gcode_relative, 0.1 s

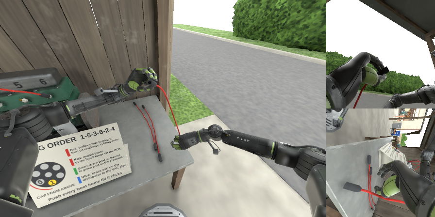R 460 -81 106, 59 49 -64, -64 77 1, 34, tips 15 22 124, 23 71 125, 6 71 125, -10 40 66, -21 39 60. L 452 41 487, -61 -79 5, -43 27 -86, 14, tips 16 -33 124, 23 -63 125, 6 -62 125, -10 -43 56, -22 -42 51. Base. Head 0 41. Camera 108 0 673, 75 0 -66, 0 -100 0

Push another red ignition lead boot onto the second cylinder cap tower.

T1 G91 G1 X0.0 Y0.0 Z0.0 A0.0 B0.0 C0.0 S34.2
T2 G91 G1 X2.9 Y4.2 Z-0.4 A0.0 B0.0 C0.0 S0.0
